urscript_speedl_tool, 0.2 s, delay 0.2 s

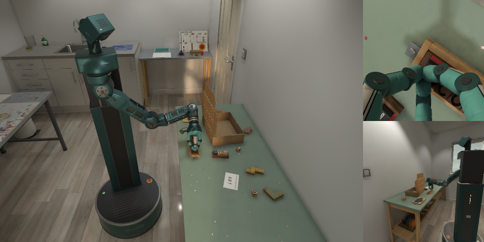R 76 877 1014, 4 92 -38, -4 38 92, 0, tips 0 -8 153, 6 4 152, -6 3 152. Base. Camera 929, 0 55 83, 100 1 0

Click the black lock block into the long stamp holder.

speedl(in_tool([0.004, -0.024, -0.060, 0.00, 0.00, 0.00]), a=5)
rq_move(254)
set_thumb([0.000, 0.000, 0.000])
set_index([0.000, 0.005, -0.001])
set_middle([-0.001, 0.005, -0.002])
set_base([0.000, 0.000, 0.00])
